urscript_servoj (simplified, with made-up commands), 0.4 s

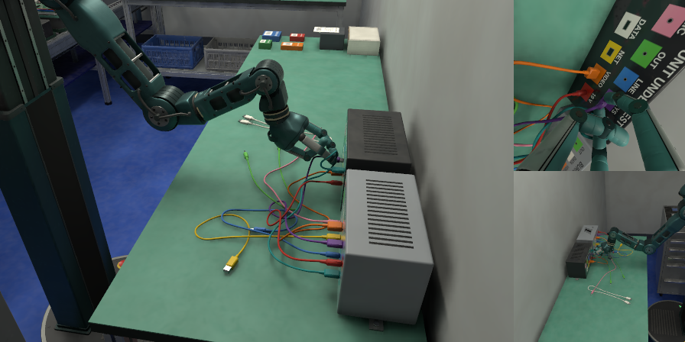R joints 2 29 90 0 -104 -3, 670 -20 949, 82 0 -58, 58 2 82, 24, tips 0 29 107, 15 9 155, -12 7 153. Torso joints 690. Base. Camera 660 -893 1488, -15 82 -56, 98 18 -1
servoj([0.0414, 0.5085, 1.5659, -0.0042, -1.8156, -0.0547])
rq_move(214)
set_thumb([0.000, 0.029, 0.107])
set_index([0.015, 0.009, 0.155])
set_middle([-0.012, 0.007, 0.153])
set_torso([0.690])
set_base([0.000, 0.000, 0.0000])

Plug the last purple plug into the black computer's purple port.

servoj([0.0405, 0.5190, 1.5468, -0.0039, -1.8072, -0.0549])
rq_move(240)
set_index([0.000, 0.000, 0.147])
set_middle([0.003, -0.002, 0.144])
set_base([0.000, 0.000, -0.0001])
